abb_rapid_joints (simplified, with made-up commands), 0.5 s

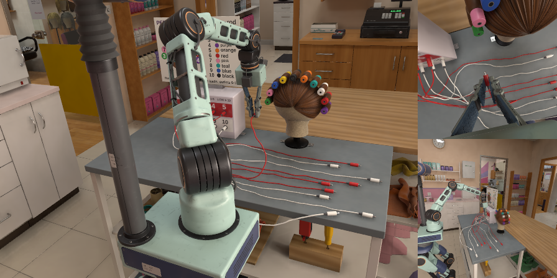R joints -42 39 -48 84 32 61 -11, 614 100 195, 17 0 -99, 1 -100 0, 12. Torso joints 318. Base. Camera -581 -360 702, 79 44 -43, 45 -89 -8
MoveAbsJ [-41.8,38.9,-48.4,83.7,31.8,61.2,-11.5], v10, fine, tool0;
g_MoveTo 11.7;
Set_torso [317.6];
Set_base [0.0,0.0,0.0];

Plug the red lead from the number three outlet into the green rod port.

MoveAbsJ [-31.3,48.9,-46.2,62.8,35.1,71.2,-9.7], v200, fine, tool0;
g_MoveTo 0.0;
Set_torso [316.8];
Set_base [0.0,0.2,0.0];
